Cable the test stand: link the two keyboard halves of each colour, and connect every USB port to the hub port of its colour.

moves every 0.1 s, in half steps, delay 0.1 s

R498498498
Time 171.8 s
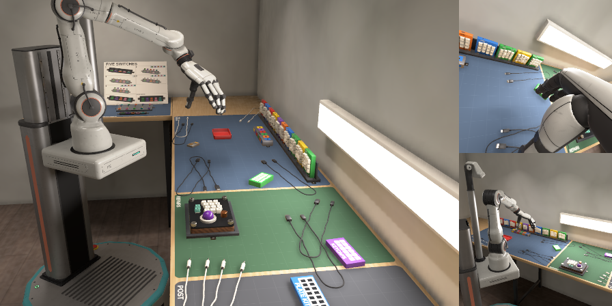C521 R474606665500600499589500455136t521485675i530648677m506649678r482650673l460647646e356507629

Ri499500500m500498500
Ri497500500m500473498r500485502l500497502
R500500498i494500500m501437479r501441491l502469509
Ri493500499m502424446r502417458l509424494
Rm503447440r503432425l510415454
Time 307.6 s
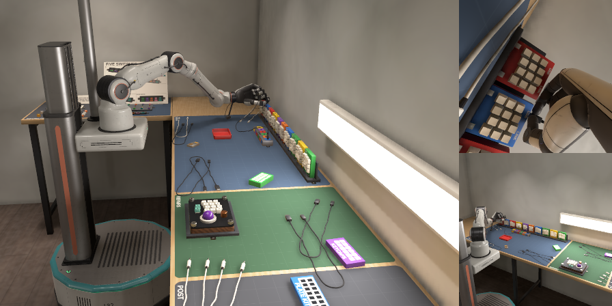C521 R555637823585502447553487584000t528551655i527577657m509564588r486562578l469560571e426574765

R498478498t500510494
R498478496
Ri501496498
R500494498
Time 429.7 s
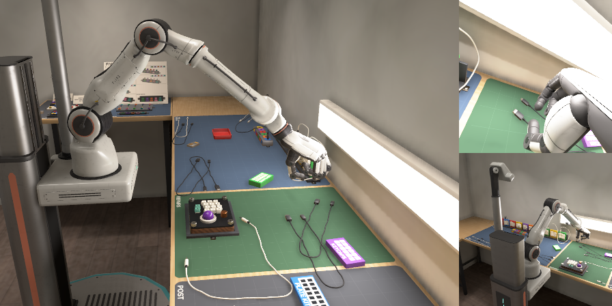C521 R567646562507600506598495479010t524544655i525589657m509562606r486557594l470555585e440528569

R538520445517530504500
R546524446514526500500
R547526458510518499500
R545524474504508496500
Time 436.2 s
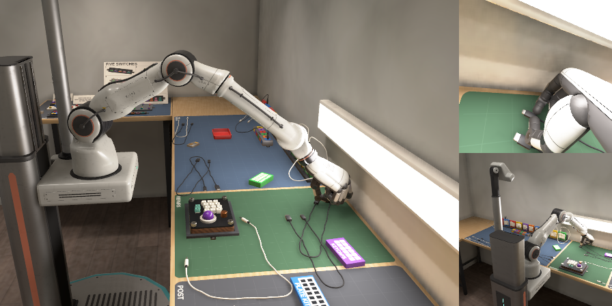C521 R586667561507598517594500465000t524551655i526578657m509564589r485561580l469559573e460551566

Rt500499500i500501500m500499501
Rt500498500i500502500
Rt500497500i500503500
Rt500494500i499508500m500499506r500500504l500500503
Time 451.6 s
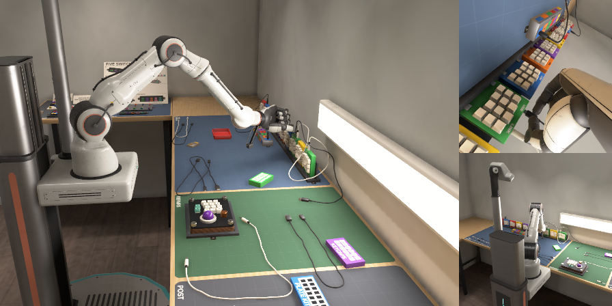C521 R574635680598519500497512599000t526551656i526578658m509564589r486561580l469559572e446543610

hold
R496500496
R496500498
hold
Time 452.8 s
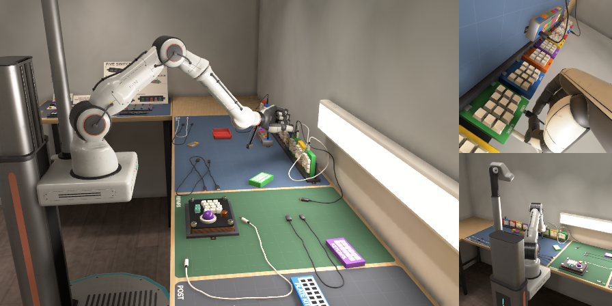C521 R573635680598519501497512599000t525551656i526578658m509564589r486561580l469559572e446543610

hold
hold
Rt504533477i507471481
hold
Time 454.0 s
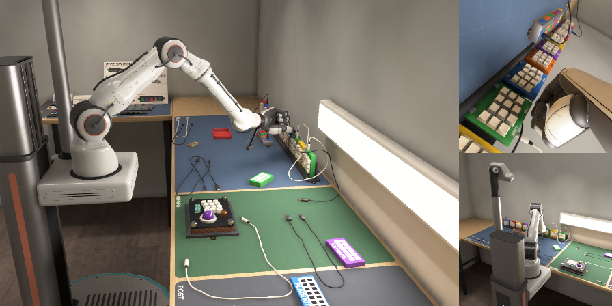C521 R573637680598519500497512599000t526577638i527572657m509564589r486561580l469559572e446544610

hold
Rt501497510i504483487m500501498r499501498l500501499
Rt500494511i503486489m500501496r499501497l500501497
Rt500492511i503488490r499501497
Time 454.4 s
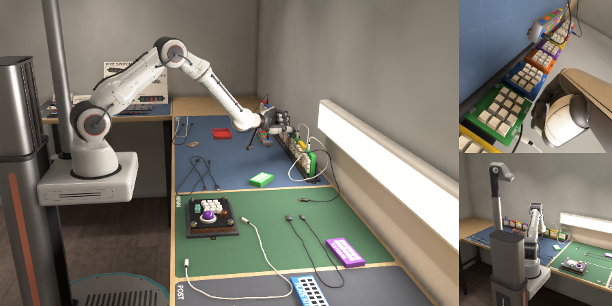C521 R573637680598519500497512599000t526577639i527572658m509564588r486561579l469560571e446544610

Rt500490512i503490492m500501496r500501497l499501498
Rt499488513i502493494m500501497r500501497l499501498
Rt499486514i501496496m500502497r500501497l499501498
Rt497483514i498500497m500501501r500502500l501500500
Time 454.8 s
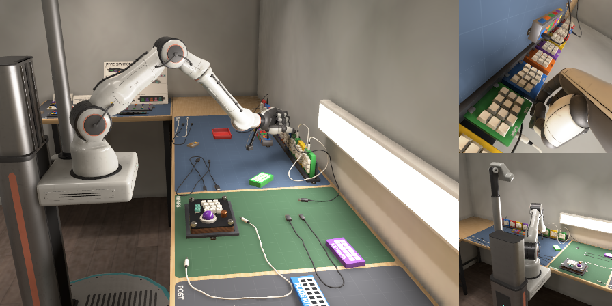C521 R573637680598519500497512599000t527575639i528573659m509565583r486562575l467561568e446544610

Rt497482514i499500497m500498508r500499505l502498505
Rt498484513i500498496m500497511r500498508l503496508
R496494498t498485512i500498496r500497507l501497507
R492490497t498481512i500503497m500500503r500498506
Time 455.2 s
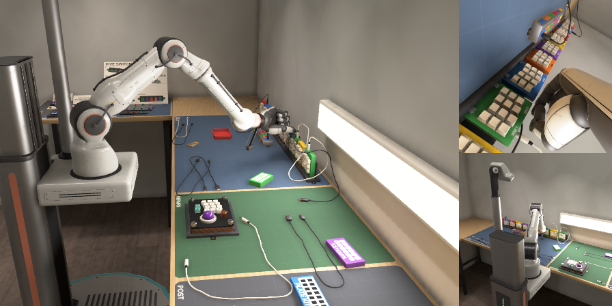C521 R573637680598519500497512599000t526572642i526576660m509563592r486560582l469558574e446544610

R483482496t498476512i499510497m500496506r500499506l500499503
R471476495t499476511i499512497m499499510r500499504l501498508
R465470494i499509499r500500503
R467468492m500502505r500500503l501499505
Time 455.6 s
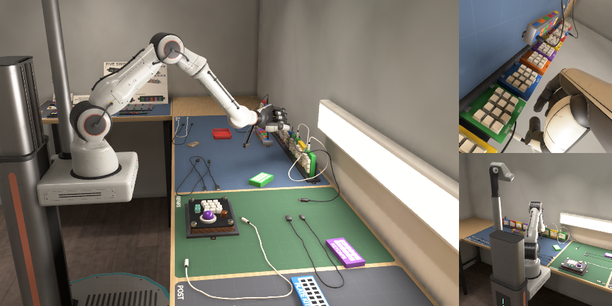C521 R569634680598519501497512599005t524547654i525587657m509560601r486558588l469556581e444541609

R470462487502502504500m500501503l501500502
R470456481507506511500r500500503
R471454475514510518500
R477460473517514524500r500499502
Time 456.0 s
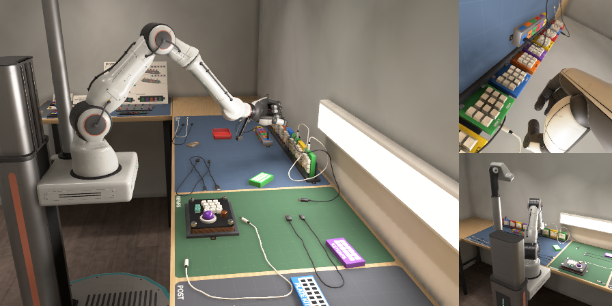C521 R562626677597524499499508600010t524544654i525590657m509562605r486558592l470555585e437532606

R485470472517518528500r500499502
R491476473517518526500
R493478475519518526500
R495480474519518526500
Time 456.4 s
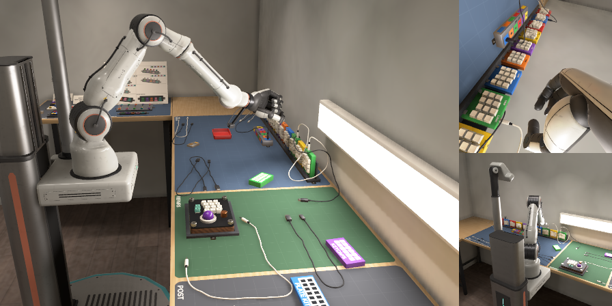C521 R559621671590543492511495599010t524544654i525590657m509562605r486557594l470555585e430525602

R497480474519520524500
R499484472517520524500
R499486472519518524500
R501486472519520524500
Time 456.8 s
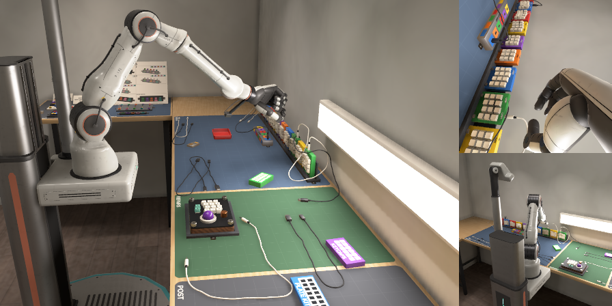C521 R558618665578561487527485595010t524544654i525590657m509562605r486557594l470555585e426522599

R503488473519520522500
R501488476519520522500
R501490472519522522500
R503488471519522522500
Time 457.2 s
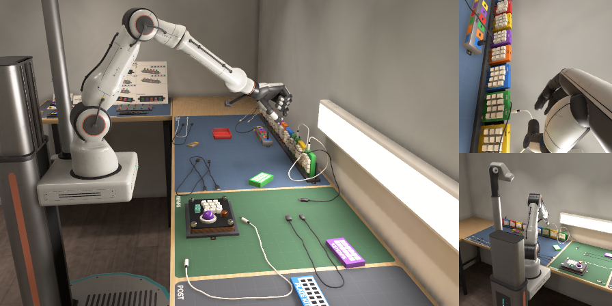C521 R558617660564576486545478587010t524544654i525590657m509562605r486557594l470555585e425520596

R505490473517520522500
R505492473517520522500
R505492471518522520500
R505492471518524520500
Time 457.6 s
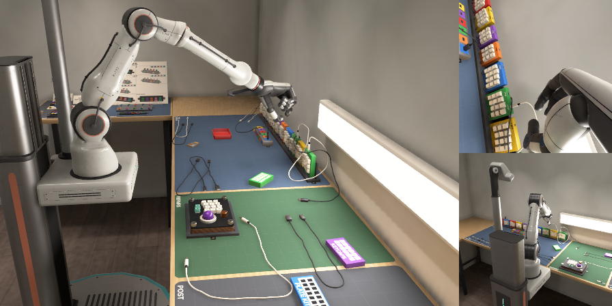C521 R558617655548587488562476575010t524544654i525590657m509562605r486557594l470555585e425520594

R505492473516522520500
R505494471516522520500
R505494471518524520500
R503494473518524520500
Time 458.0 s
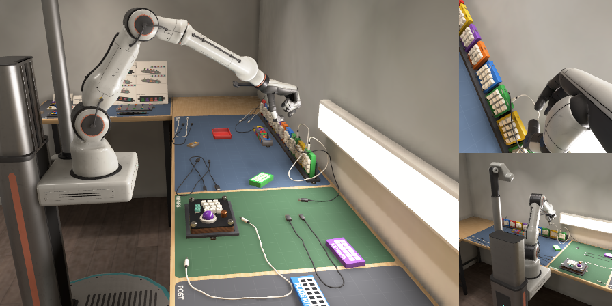C521 R558616649532595494578478559010t524544654i525590657m509562605r486557594l470555585e426520593

R505494473516524520500
R505494473516524520500
R505494475516522520500
R505496475516522518500
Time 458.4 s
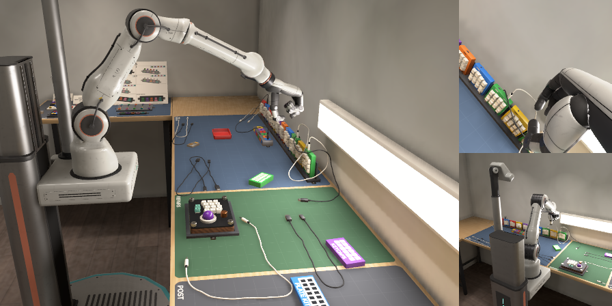C521 R559615644516599503590484541010t524544654i525590657m509562605r486557594l470555585e428521591

R505496475516524518500
R503494475516524520500
R503494473516524518500
R505496475514522514500
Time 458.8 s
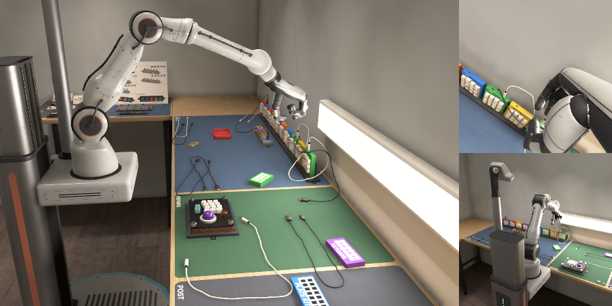C521 R559615640503599514597494522010t524544654i525590657m509562605r486557594l470555585e431522589

R503498477510516513500
R501496488
hold
R498496498500500498500
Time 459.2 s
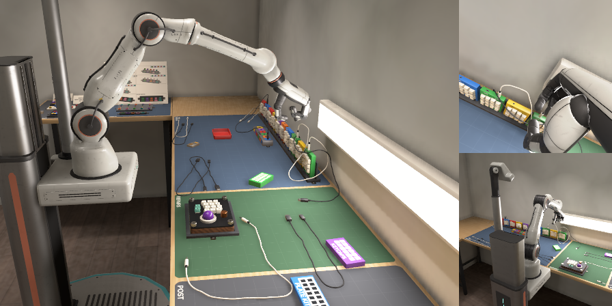C521 R560615637497598520599501513010t524544654i525590657m509562605r486557594l470555585e433523588

R500498498
hold
hold
R487506506505502493500t500501500i500498500
R477514513511504487500
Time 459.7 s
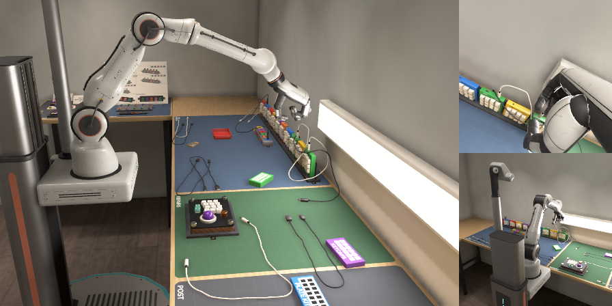C521 R560615637498598520599500512010t524544654i525590657m509562605r486557594l470555585e433523588

R478520519514506480500t501504498i501495498m500500498r500500498l501500498
R486524520515510476500t500499500i500499500m500500501r499500500l501500500
R494524515512512478500t500503499i500496498m500500499r500500498l500500499
R497514510506510483500t500500501i500500501m500500501r500500501l500500501
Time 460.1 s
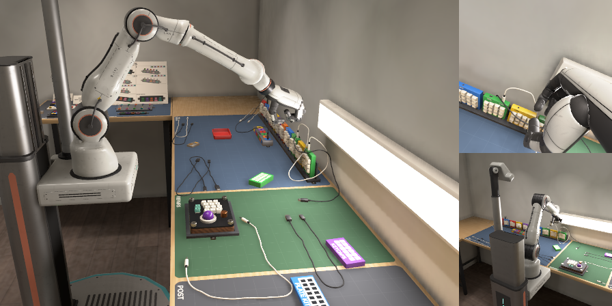C521 R557619642512595529599486507006t525547653i525587656m509562604r486557593l470555584e427520588

R496508517507506487500t500501500i500498500
R496510517505506487500t500505498i501495498m500500497r500501497l500501497
R497516512502510486500t500500501i500501500m500500501r500500501l501500500
R500524518500516480500r500500501l500500501
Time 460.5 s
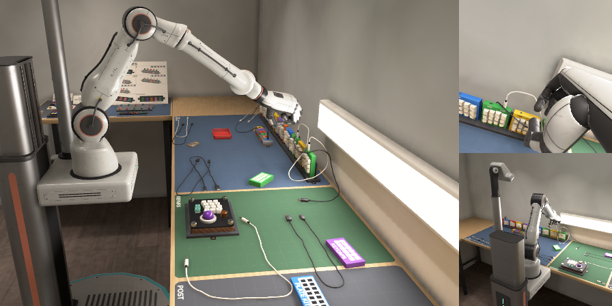C521 R558622645524591532597474501004t525548653i525585656m509561604r486557593l470556584e426519589

R501532524497522472500i499503502
R501536528492522471500
R503534528491522473500
R507534527489522475500l501500500
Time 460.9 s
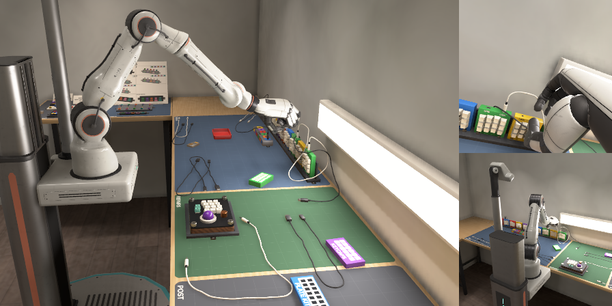C521 R559627650544586526590457489006t525547655i525587657m509561605r486557593l469556585e428522596

R509534525487518479500
R513530521490512487500
R511522511
R506508503
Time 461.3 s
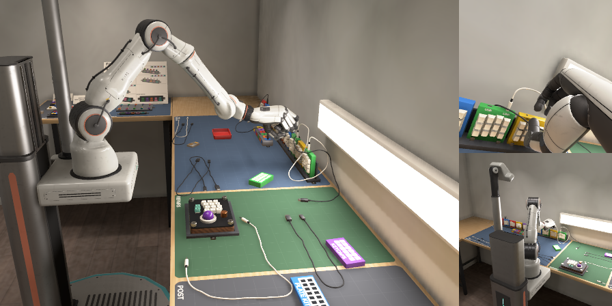C521 R562635655559580513581444482006t525547655i525587658m509561605r486557594l470556585e434530607

R500498500500500498500
hold
R498498498
R504502498
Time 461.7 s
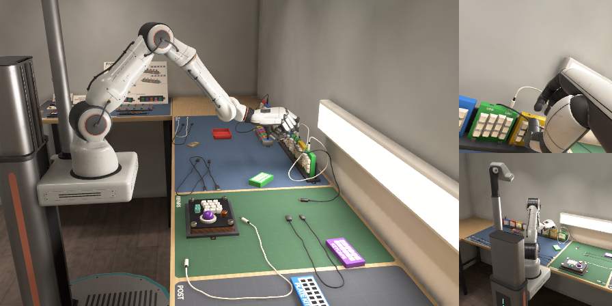C521 R563636655560579512580443482006t525547655i525587658m509561605r486557594l470556585e435532608

R512512501502498500500
R518520502504498500500
R518520502
R514514502
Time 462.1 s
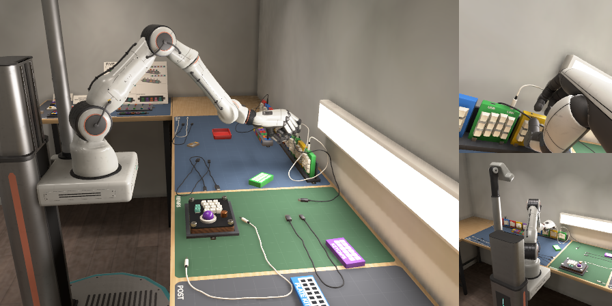C521 R566639656559579513580443482006t525547655i525587658m509561605r486557594l470556585e438535609

R508510501
R506504501
R502502500
R500500498
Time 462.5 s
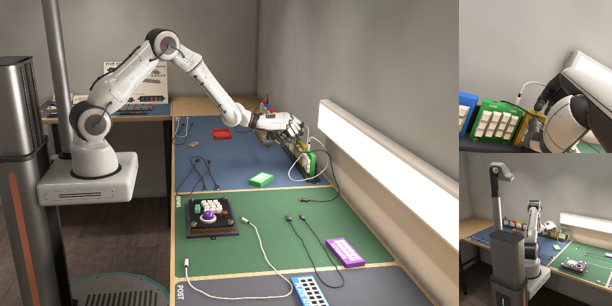C521 R569642657560579513580443482006t525547655i525587658m509561605r486557594l470556585e440537610

R500498498
Rt500502500i500498500
Rt500505500i501494500
hold
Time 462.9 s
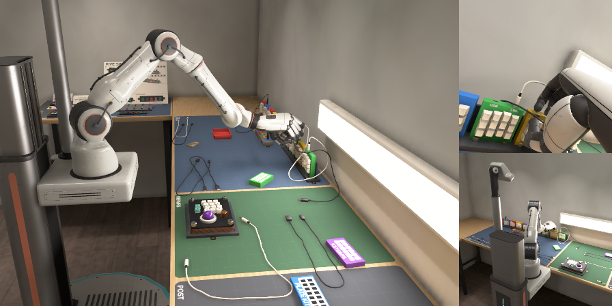C521 R569642657560579513580443482004t525548655i525586658m509561605r486557594l470556585e441538610

Rt500504500i501494500
Rt500503500i501494500
Rt500503500i501494500
Rt500504499i500495499
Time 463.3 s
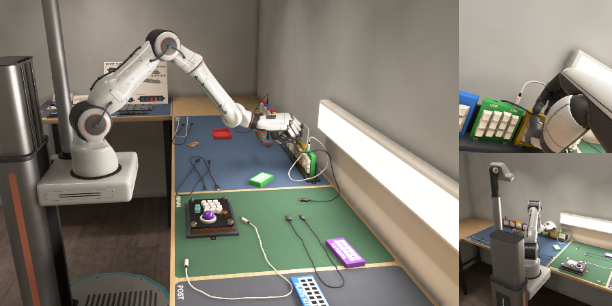C521 R569642657560579513580443482000t525553655i527578658m509561605r486557594l470556585e441538610

Rt500504499
Rt500504499i501495498
Rt500504500i501494498
Rt500505500
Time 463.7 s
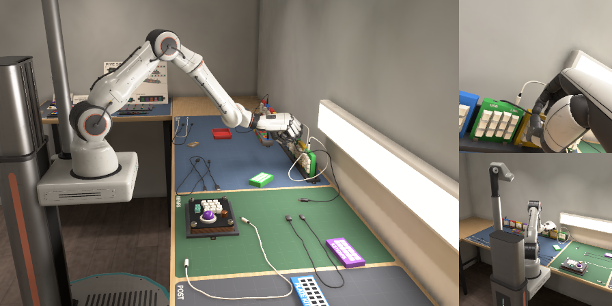C521 R569642657560579513580443482000t524556655i527575658m509561605r486557594l470556585e441538610

Rt500502499i500497498
Rt501506496i501493495m500500497r500500497l500500498
Rt501510494i502489493m500499495r500500496l500500496
Rt501511494i502488493r500500496l501500496
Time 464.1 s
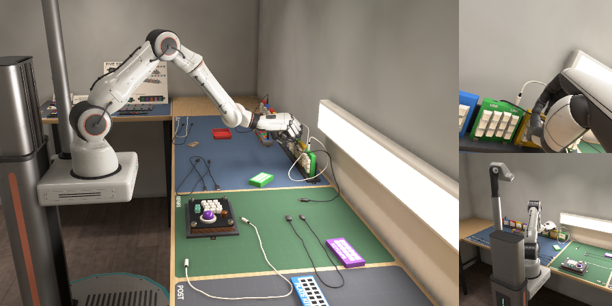C521 R569642657560579513580443482000t525557655i527574657m509561603r486557592l470556583e441538610

Rt501511495m500500495r500500496l501501496
Rm500500495r500500496l501501496
Rm500500496r500501496
Rm500500496r500501496l500501497
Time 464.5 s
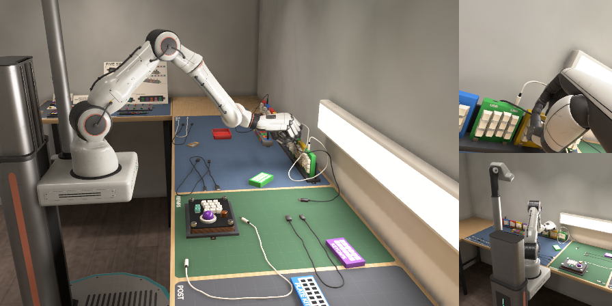C521 R569642657560579513580443482000t524557655i527573657m509561597r486557586l470557578e441538610

Rm500500496r499501496l500501497
Rm500500496r499501496l500501497
Rm500501496l500501497
R498498496r500502498l500501498
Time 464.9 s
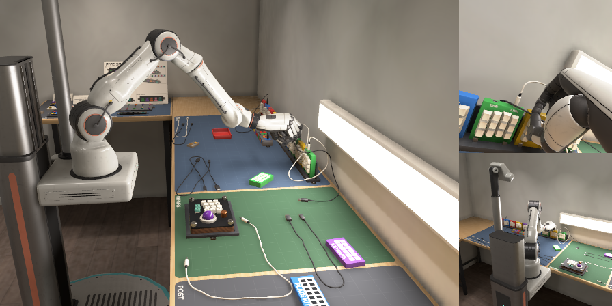C521 R569642657560579513580443482000t524557655i527573657m509561592r486558582l470558574e441538610

Rm500502498r500502498
Rm500502499
Rr499502499
hold
R496494498
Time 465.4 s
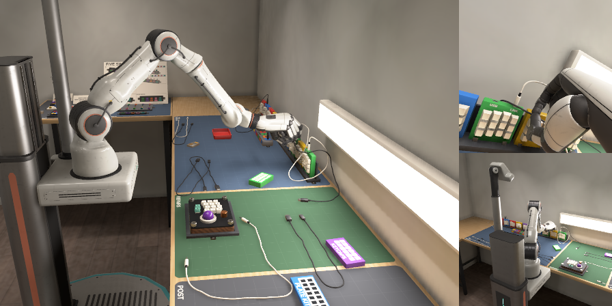C521 R569642657560579513580443482000t525557655i527573657m510564589r486561580l469559572e441538610

R492486501
R485474506
R479462511
R480452516
